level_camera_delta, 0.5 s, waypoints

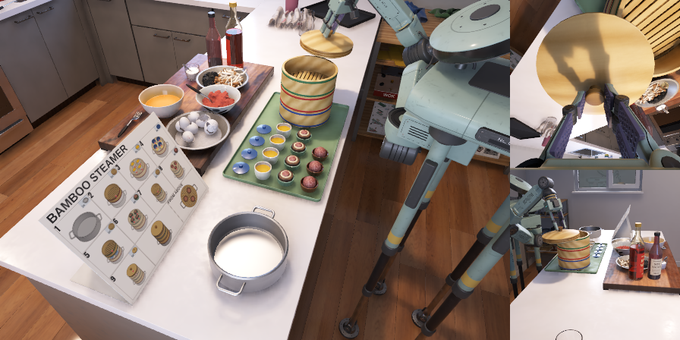R 292 504 1338, -22 92 32, -87 -4 -49, 30. Base. Camera 809, 0 68 73, 100 0 0

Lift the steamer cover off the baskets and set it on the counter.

R579586639496569494490
